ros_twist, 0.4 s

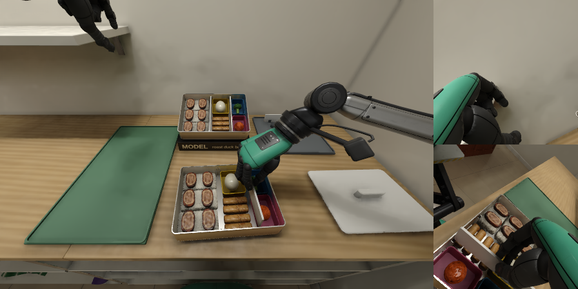R 352 -87 93, -4 3 -100, -24 97 4, 0, tips 15 37 124, 23 54 125, 7 51 125, -10 42 58, -22 42 52. L 534 217 365, 59 1 -81, -81 0 -59, 26, tips 15 -19 125, 15 -75 125, 7 -43 74, -10 -41 66, -21 -39 60. Base. Head 0 34. Camera 154 -1 399, 74 -1 -67, -1 -100 0

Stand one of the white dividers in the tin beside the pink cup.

right_twist: {linear: {x: -0.001, y: -0.001, z: -0.009}, angular: {x: 0.00, y: 0.00, z: -0.04}}
right_gripper: {position: 0.000}
right_thumb: {thumb_x: 0.000, thumb_y: 0.000, thumb_z: 0.000}
right_index: {index_x: 0.000, index_y: 0.000, index_z: 0.000}
right_middle: {middle_x: 0.000, middle_y: 0.000, middle_z: 0.000}
right_ring: {ring_x: 0.000, ring_y: 0.000, ring_z: 0.000}
right_little: {little_x: 0.000, little_y: 0.000, little_z: 0.000}
left_twist: {linear: {x: 0.000, y: 0.000, z: 0.000}, angular: {x: 0.00, y: 0.00, z: 0.00}}
left_gripper: {position: 0.026}
left_thumb: {thumb_x: 0.000, thumb_y: 0.000, thumb_z: 0.000}
left_index: {index_x: 0.000, index_y: 0.000, index_z: 0.000}
left_middle: {middle_x: 0.000, middle_y: 0.000, middle_z: 0.000}
left_ring: {ring_x: 0.000, ring_y: 0.000, ring_z: 0.000}
left_little: {little_x: 0.000, little_y: 0.000, little_z: 0.000}
cmd_vel: {linear: {x: 0.000, y: 0.000}, angular: {z: 0.000}}
head: {pan: 0.00, tilt: 0.00}
